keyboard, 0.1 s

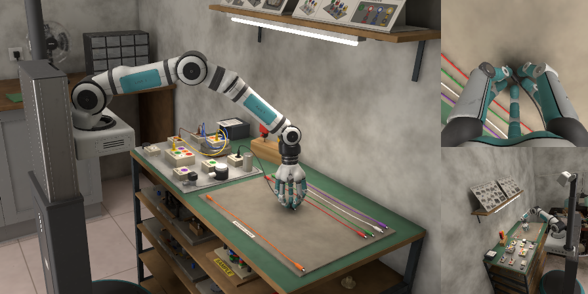R 275 791 1404, 8 98 -16, -45 18 87, 26, tips 0 -20 146, 21 -7 147, 13 17 147, -13 18 147, -21 -7 146. Base. Camera 817, 1 38 92, 100 -2 0

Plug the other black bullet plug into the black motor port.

> d1 s2
